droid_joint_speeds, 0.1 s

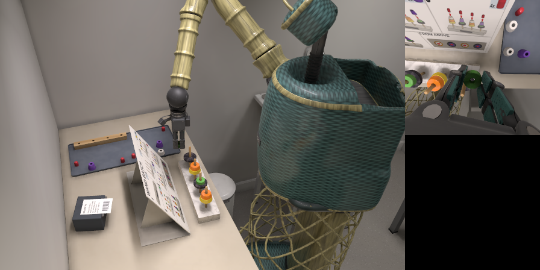R joints 140 28 26 136 -74 -39 72, 513 -165 1052, 1 0 -100, 4 -100 0, 33. Torso joints 766. Base. Camera 453 1080 2058, -3 -79 -61, -100 3 1

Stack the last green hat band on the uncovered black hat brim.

[0.05, 0.06, 0.18, 0.23, -0.17, -0.10, -0.27, 0.80, 0.005, 0.000, 0.000, 0.00]
